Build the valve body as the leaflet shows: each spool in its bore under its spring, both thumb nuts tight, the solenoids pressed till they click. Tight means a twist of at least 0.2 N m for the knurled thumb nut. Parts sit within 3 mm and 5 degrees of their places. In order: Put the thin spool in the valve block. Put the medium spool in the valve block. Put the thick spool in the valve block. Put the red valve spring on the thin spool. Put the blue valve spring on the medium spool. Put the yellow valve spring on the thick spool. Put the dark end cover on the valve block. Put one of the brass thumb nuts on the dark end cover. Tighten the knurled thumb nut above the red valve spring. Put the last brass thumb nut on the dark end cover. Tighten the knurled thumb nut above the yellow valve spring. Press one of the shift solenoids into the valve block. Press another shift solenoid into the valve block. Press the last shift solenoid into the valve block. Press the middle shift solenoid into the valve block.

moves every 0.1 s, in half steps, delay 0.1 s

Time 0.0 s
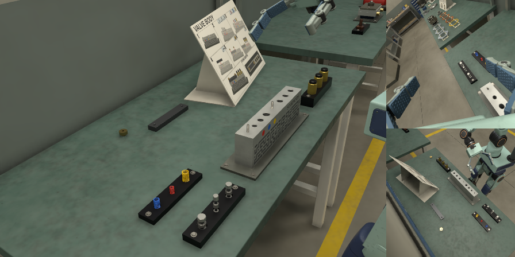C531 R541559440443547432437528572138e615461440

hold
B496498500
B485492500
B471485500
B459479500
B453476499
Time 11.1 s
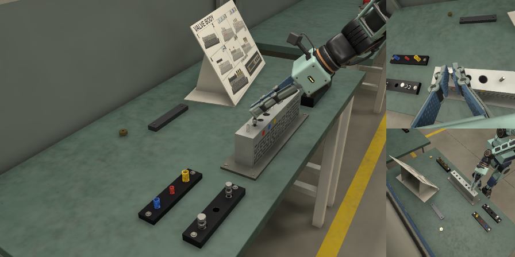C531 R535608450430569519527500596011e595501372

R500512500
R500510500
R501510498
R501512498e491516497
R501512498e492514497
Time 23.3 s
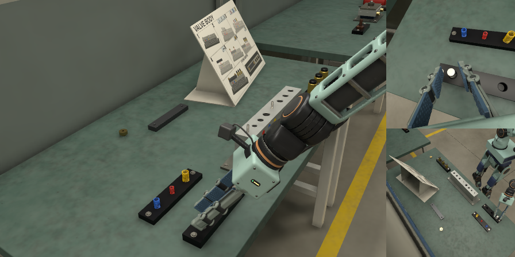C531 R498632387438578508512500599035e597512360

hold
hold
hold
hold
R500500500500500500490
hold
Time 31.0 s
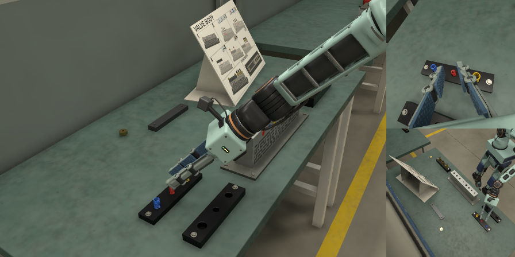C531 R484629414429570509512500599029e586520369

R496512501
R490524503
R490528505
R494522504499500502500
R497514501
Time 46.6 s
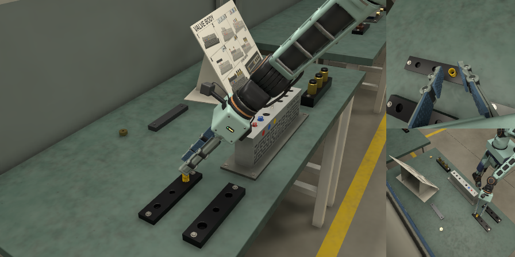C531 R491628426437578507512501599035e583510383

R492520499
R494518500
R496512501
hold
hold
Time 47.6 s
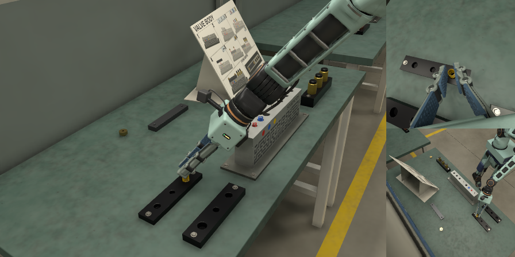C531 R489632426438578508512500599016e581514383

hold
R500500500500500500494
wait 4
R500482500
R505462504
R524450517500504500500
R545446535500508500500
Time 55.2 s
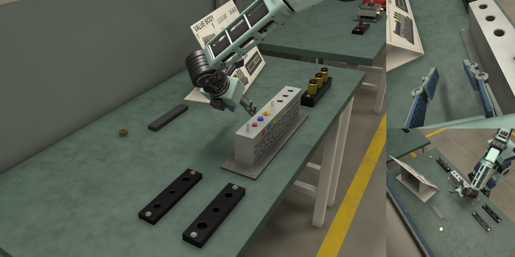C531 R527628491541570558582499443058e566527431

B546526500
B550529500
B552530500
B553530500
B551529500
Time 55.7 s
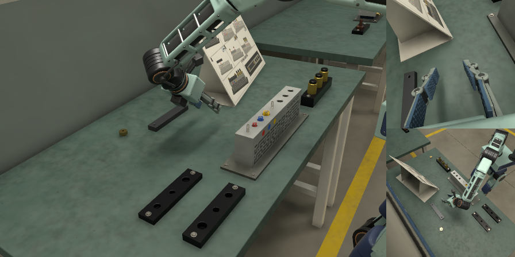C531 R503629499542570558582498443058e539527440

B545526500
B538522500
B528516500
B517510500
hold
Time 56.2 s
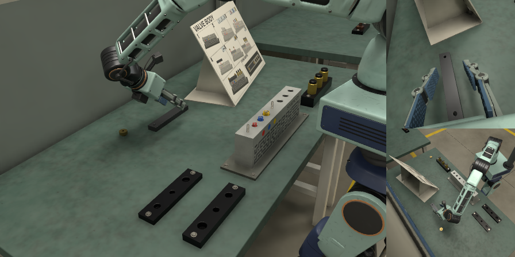C531 R474629508542570558582498443058e513527448

hold
hold
hold
hold
hold
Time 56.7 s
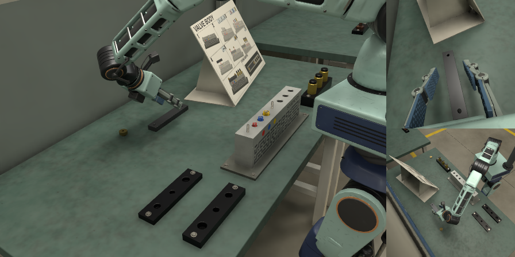C531 R473629508542570558582498443058e512527449

R500502500
R497514497
R494526494
R493534495
R495536496
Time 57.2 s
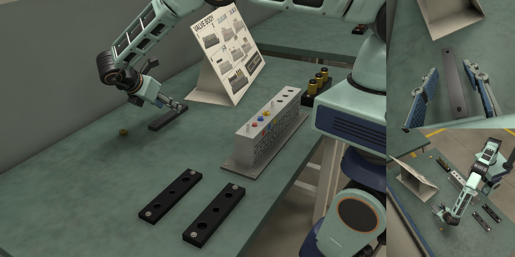C531 R472632508542570558582498443058e511530449

R496530499
R498522499
R500512500
hold
hold
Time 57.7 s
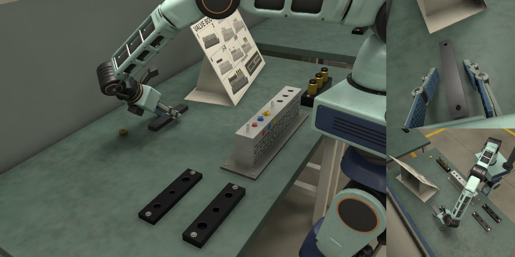C531 R471639507542570558582498443058e510536449

R500500500500500500463
hold
hold
hold
hold
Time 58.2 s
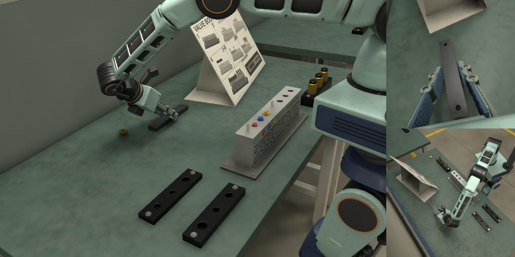C531 R471639507542570558582498443034e510536449

hold
hold
hold
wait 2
R503500499
hold
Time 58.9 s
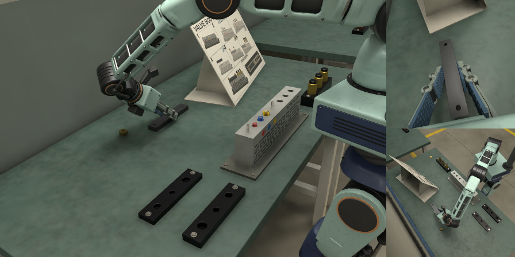C531 R471639507542570558582498443032e510536449

R502500501
hold
hold
R505484498496496499500
R511468493489488496500
R524460487471472492500
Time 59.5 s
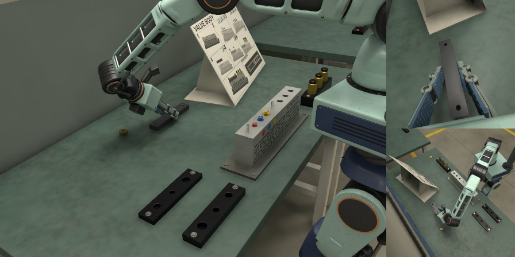C531 R472637507541571557583496445032e510534449

R538462477456456487500
R546462471450450485500
R547464468448446484500
R547466468448440486500
R547468468451436489500
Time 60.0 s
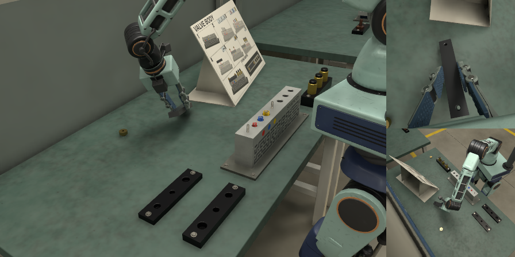C531 R483626499527588538596473496032e523505459

R547474470455436495500
R547478470459432503500
R547480470463430510500
R547480468468428514500
R545482467469428515500
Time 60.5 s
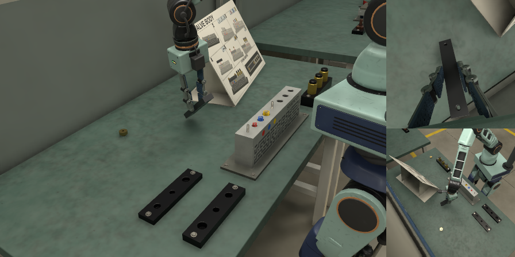C531 R496619490506599514576487564032e547486474

R545482467469428517500
R547482468470428519500
R547482468471428522500
R548484466476428528500
R547484468480430533500
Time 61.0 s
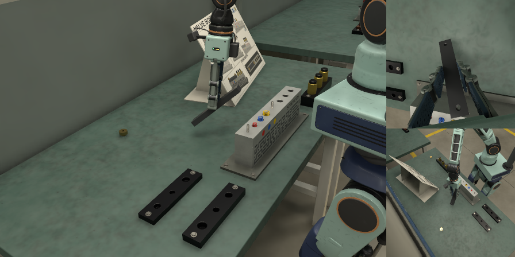C531 R509614481486598485516517597032e575481490

R547482468484432541500
R545482467486434546500e658588580
R546482465487434549500e665618574
R543480466489436549500
R540482470491442545500
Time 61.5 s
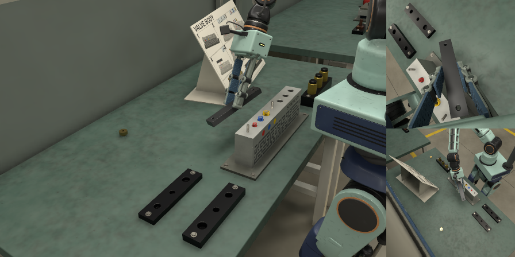C531 R521609471466585459447518583032e614499509

R538484471490448541500
R526490479492464529500
R515494486494476517500
R506496494497488508500
hold
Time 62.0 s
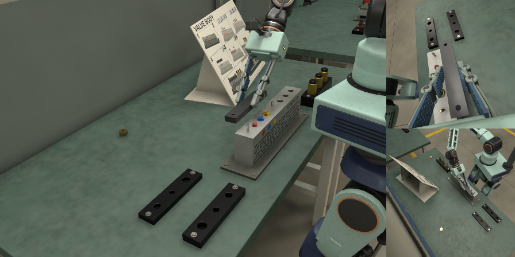C531 R529606466461571442418502557032e639528514

hold
hold
R509500493
R522500486499500502500
R530498481
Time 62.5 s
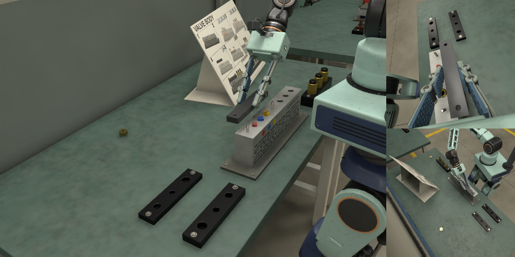C531 R530606465461571441418502557032e640529513

R533496478499500504500
R527498482
R519498488
R508498494498498499500
hold
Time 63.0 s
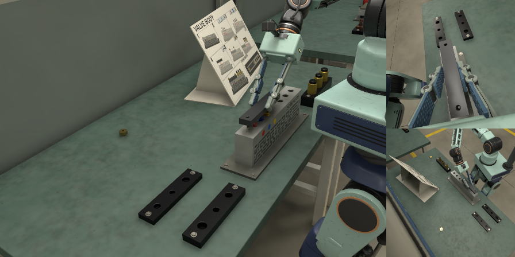C531 R537605460459570441418500557032e648529508

R500500500
hold
hold
R500504500
R502508501501502503500
R502510501
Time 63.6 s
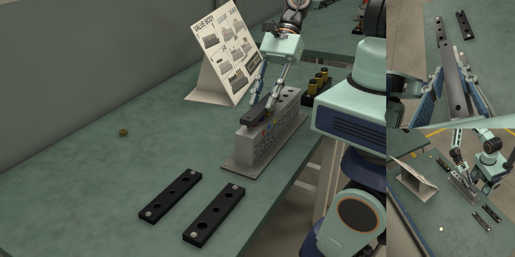C531 R537606460460570441417500556032e648530508

R503510499
R500510500
R500512500
R500512500
R500510500
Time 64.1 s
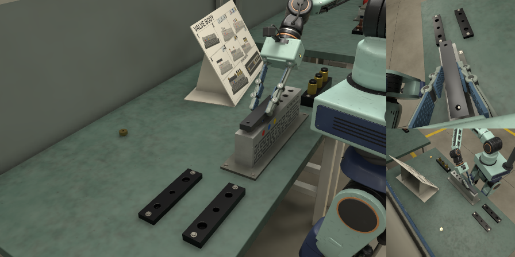C531 R537609460458569441418499557032e649531508

R502510501
R502510501
R500510500500500500512
hold
hold
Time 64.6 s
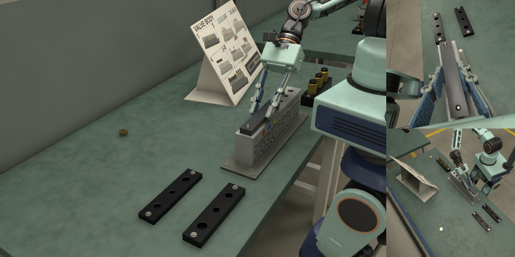C531 R537612460458569441418499557032e648533509

hold
hold
hold
R500480500
R495462502502498501504
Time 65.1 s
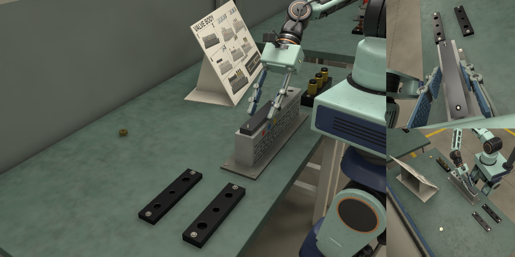C531 R537611460458569441418499557044e648533509

R467464510511490504500
R435474518521480505500e415460538
R411494524528472505500
R402512525530466506500
R400524527528464505500
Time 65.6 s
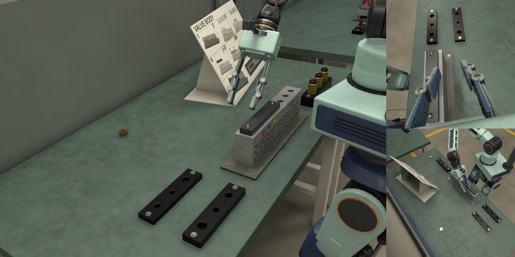C531 R522605465466578448409487540048e632525516

R402532527527464503500
R400536527527462503500
R402536527525462500500
R402536527527462501500
R401538529527462501500
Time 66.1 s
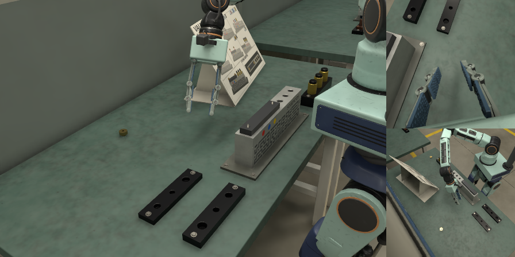C531 R494614472482589458402481501048e592527523

R401536529527460501500
R400536531527460501500
R401536529528462504500
R401536529528462504500
R401534529527462501500
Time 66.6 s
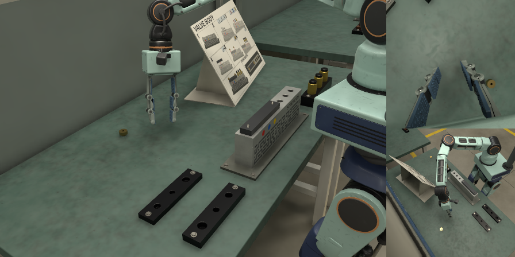C531 R467623480495597476409485461048e557533514

R403534530527462501500
R405532529527462503500
R419528525524468504500
R440522521518476502500
R465514515512486502500
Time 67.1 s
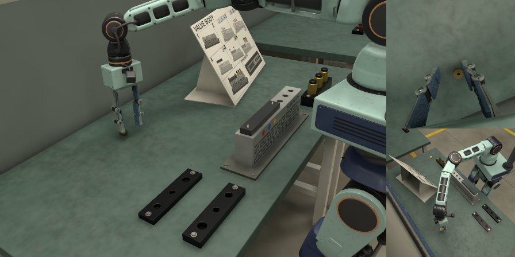C531 R442632486500600496428497431048e530543494

R484506509508494503500
hold
hold
hold
R493508502500500500500
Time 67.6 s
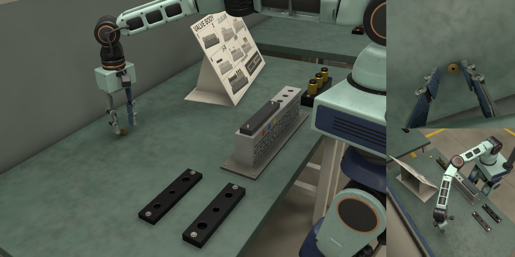C531 R439633488499600500431500428048e525545489

R487514500499500497500
R491520497
R496520499
R499512502
hold
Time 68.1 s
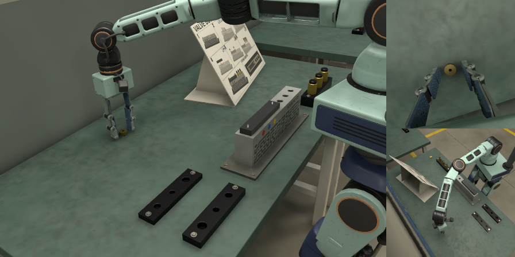C531 R437637488500600500431500428048e523549485

hold
R502500501500500500470
hold
hold
hold
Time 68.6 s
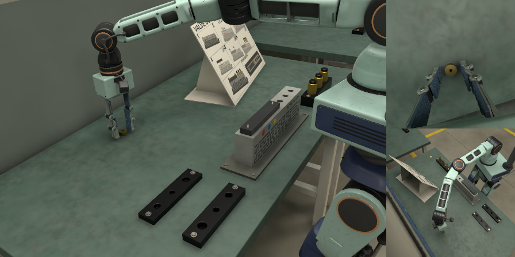C531 R438637488500600500431500428036e523549485

hold
hold
hold
R500498500500500500492
hold
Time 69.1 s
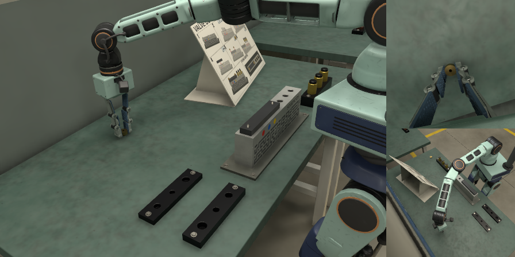C531 R438637488500600500431500428022e523549485

hold
hold
R500500500500500500504
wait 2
R503482491500492500500
R506462477500480500500
R515446452500462500500
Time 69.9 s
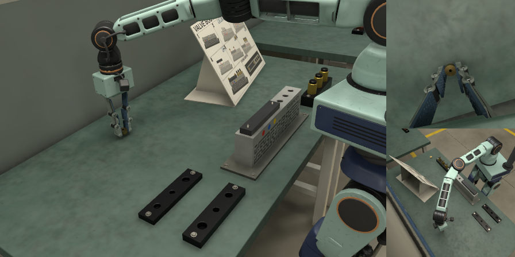C531 R438635486500600500434500425022e523548486

R522440429500446500500
R526436418500436500500
R527438416499434497500
R525438416499434497500
R525436416498436499500
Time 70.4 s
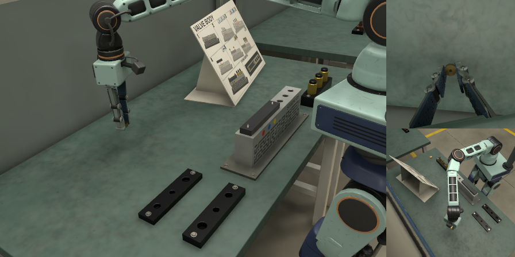C531 R444618466499600501483501402022e527534489

R523440421498438499500
R521450433499446497500
R514462448499460497500
R509476469500476500500
R505490487
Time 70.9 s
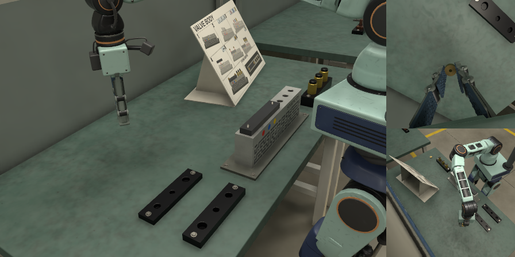C531 R449604448498600500531501405022e528525487

R501498496500498500500
R500500500
hold
B499499500
B497497500
